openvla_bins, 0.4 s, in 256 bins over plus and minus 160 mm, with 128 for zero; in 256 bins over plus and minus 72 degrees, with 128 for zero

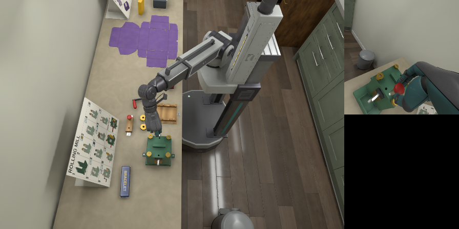R -82 81 1228, -7 47 88, 30 85 -43, 23, tips 15 29 121, 24 67 123, 6 67 123, -8 29 64, -17 31 56. Base. Camera 1370, 6 -47 -88

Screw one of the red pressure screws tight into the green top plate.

140 140 134 129 121 116 24 129 127 129 128 128 128 128 128 128 128 128 128 128 128 128 128 128 128
